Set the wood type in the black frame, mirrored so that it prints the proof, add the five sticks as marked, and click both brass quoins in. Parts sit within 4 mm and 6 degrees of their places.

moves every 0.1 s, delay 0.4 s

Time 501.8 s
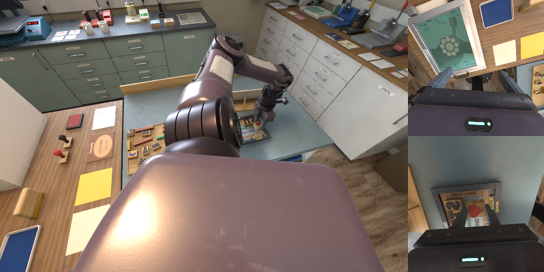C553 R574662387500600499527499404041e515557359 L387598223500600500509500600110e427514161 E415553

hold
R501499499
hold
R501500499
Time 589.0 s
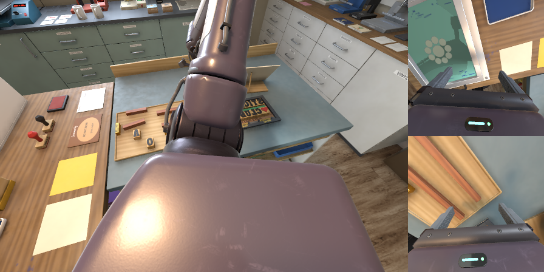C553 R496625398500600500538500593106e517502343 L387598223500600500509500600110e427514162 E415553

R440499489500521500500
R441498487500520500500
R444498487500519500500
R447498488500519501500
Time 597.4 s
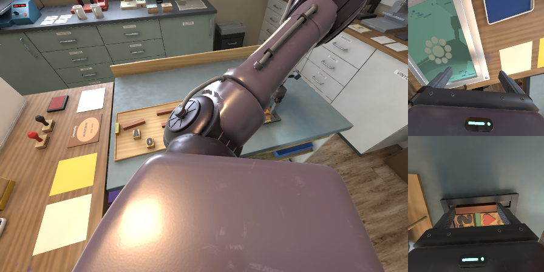C553 R578635396500600500527500404103e553522334 L387598223500600500509500600110e427514162 E415553

R501494499
R500488499
R491481498500497500500
R478476497500493500500
R461482496500487500500
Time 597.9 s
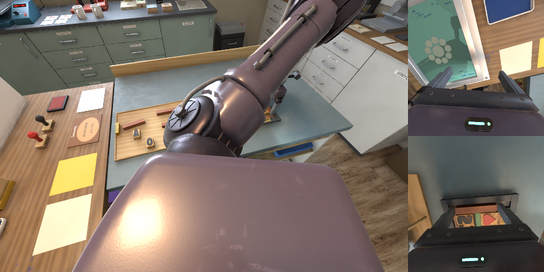C553 R578634396500600500527500404101e553522334 L387598223500600500509500600110e427514162 E415553

R446492494500483500500
R439499494500481500500
R439500494500480501500e488490503
R439500494500480501500e488492505
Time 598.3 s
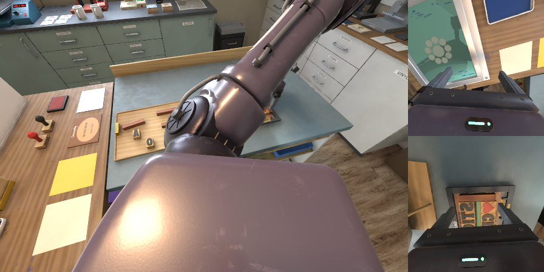C553 R571626396500600500535500406101e551515332 L386598223500600500509500600110e427514162 E415553

R439499493500480500500e486493507
R439499492500480500500
R438499492500479501500
R438499492500480501500
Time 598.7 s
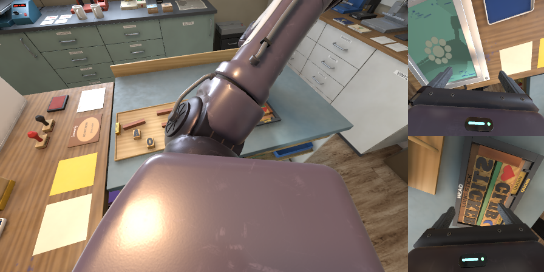C553 R545625393500600500561500420101e546508331 L387599223500600500509500600110e427514162 E415553

R439499492500480500500
R439499491500480500500
R440500489500480501500
R440499488500480501500
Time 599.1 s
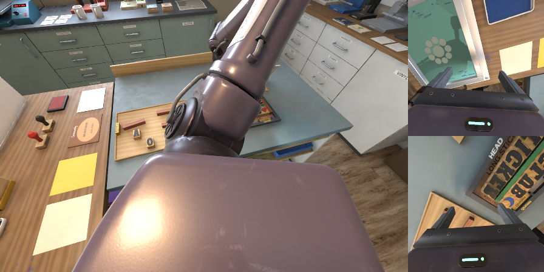C553 R517625391500600500582500443101e539505335 L387599223500600500509500600110e427514162 E415553

R439499488500480500500
R439499487500480500500
R440499485500480501500
R441499483500480501500
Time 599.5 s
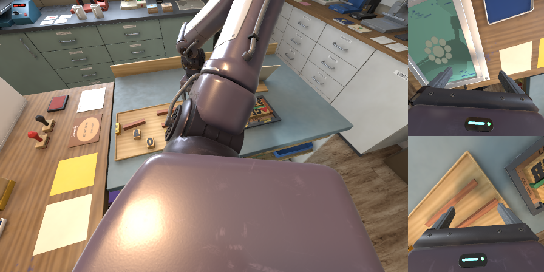C553 R490625387500600500596500471101e531506341 L387599223500600500509500600110e427514162 E415553

R442499481500480500500
R447499480500482500500
R453498482500484501500
R457498484500485501500
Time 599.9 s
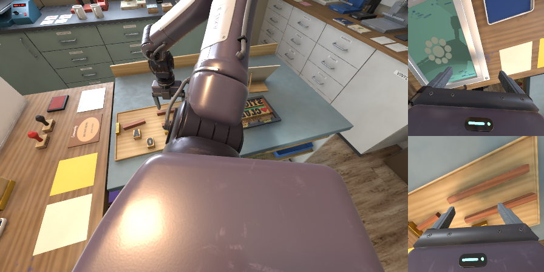C553 R463625381500600500600500502101e519511349 L387599223500600500509500600110e427514162 E415553

R461500485501487501500
R463501486501488501500
R468503487500489501500e463494494
R481507491499493501500
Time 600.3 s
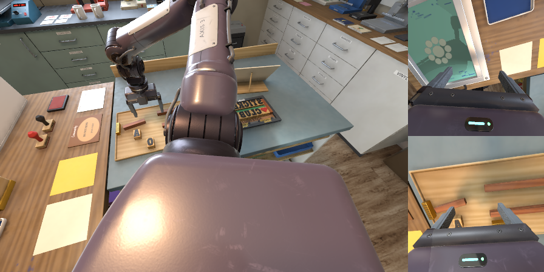C553 R440625373500600500596500529101e507521356 L387599223500600500509500600110e428514162 E415553

R493508495
hold
hold
hold
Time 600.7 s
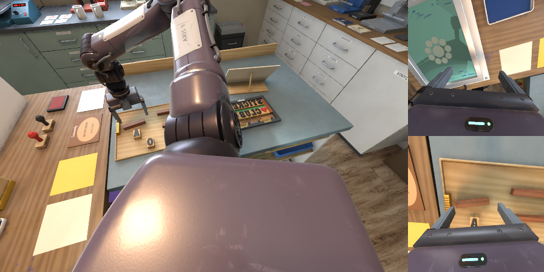C553 R425627368500600500589500545101e493524356 L387599223500600500509500600110e428514161 E415553

hold
hold
R501499499
hold
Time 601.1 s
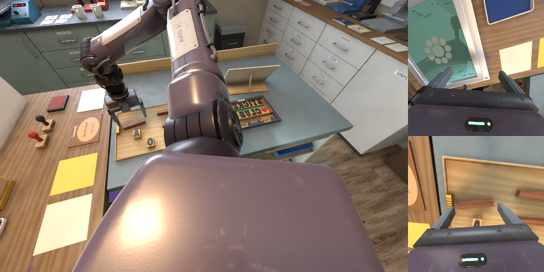C553 R424629368500600500589501545101e490524356 L387598223500600500509500600110e428513161 E415553

R501502499501500500500
R501504499
R502504499
R502503499
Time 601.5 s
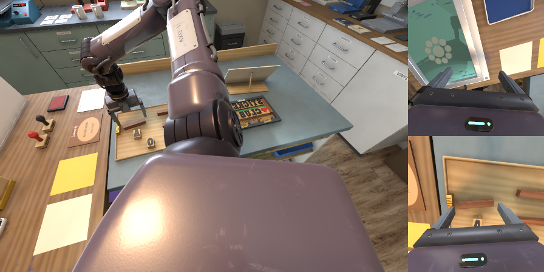C553 R424629368500600500589501545101e490524356 L387599223500600500509500600110e428514162 E415553

hold
hold
hold
R502502499
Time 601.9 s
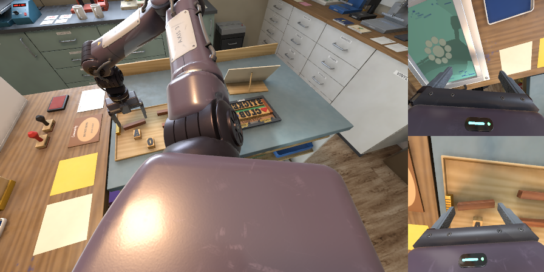C553 R424631368500600500589500545101e489524356 L387599223500600500509500600110e428514162 E415553

R502506500
R502508500
R502507499500500500485
R502503499
R501500499
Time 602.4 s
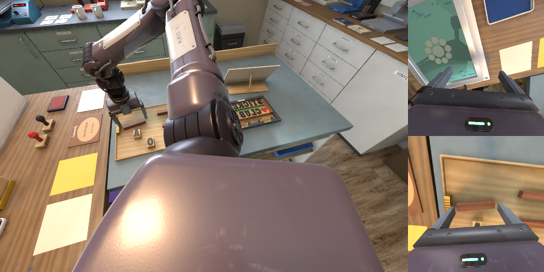C553 R424633368500600500589500545101e489525356 L387599223500600500509500600110e428513162 E415553

hold
hold
hold
R501497499
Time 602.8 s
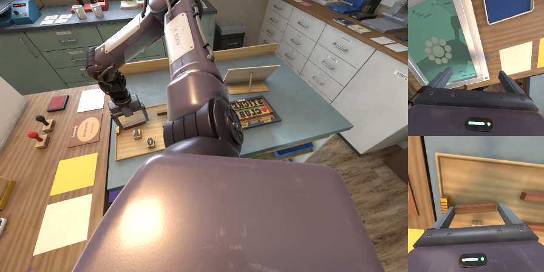C553 R424636368500600500589500545098e488526356 L387599223500600500509500600110e428514162 E415553

R501492499
R502486499
R504475500
R508468504500503500500
R524475516500512500500
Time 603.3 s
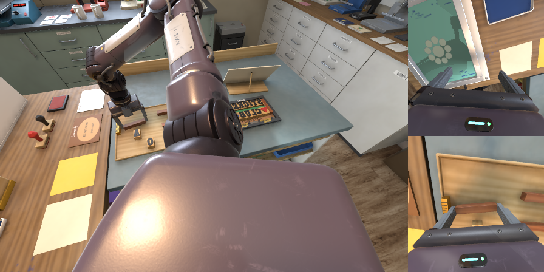C553 R424635368500600500589500545095e488526356 L387599223500600500509500600110e428514161 E415553

R539488528500520499500e529496501
R548497534500524499500e528492498
R552498535500525500500e529490496
R553499533500526500500
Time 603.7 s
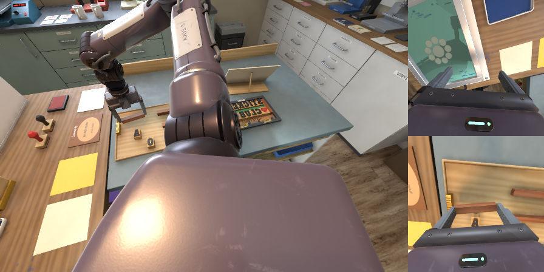C553 R427624370499600500591500541095e493523356 L388599223500600500509500600110e428514162 E415553

R555499532501527499500
R556499529500527499500
R556499528500528500500
R557499525500528500500
